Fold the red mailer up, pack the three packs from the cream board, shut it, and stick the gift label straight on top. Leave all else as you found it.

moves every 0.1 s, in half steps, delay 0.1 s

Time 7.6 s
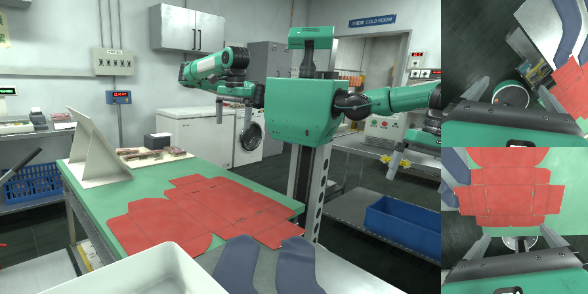C515 R512539470500600501425499566110e468497551 L624559399480598499404480522110e712494451

L516546488510478513500e520582499
L505552491512480515500e511588494
L489556495512484515500e500594486
L473558498514488512500
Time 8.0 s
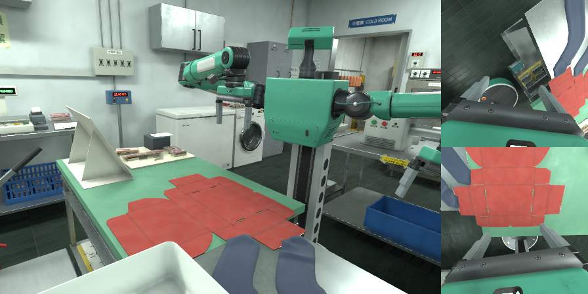C515 R512539470500600501425499566110e468497551 L626570396470595503405469505110e717509451

L456558502514492510500e478602475
L440556506514494510500e466598472
L424546508512498511500e453586466
L415544514511500509500e443580463
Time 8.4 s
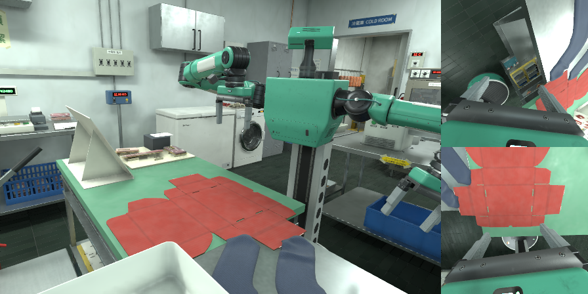C515 R512539470500600501425499566110e468497551 L616582396462592511408462496110e713529447

L401534515509502507500e432570459
L394526519509506505500e421558456
L388518521506508503500e413546453
L386510526504510499500e409532454
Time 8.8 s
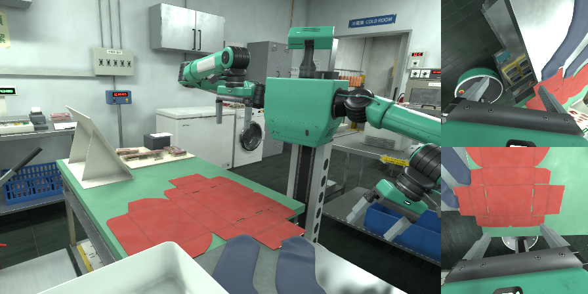C515 R512539470500600501425499566110e468497551 L595589398458589519409458496110e700543439

L388502525500510498500e407520456
L394496524497510496500e406508458
L406492525495510493500e410496462
L420486521494508489500e413486465
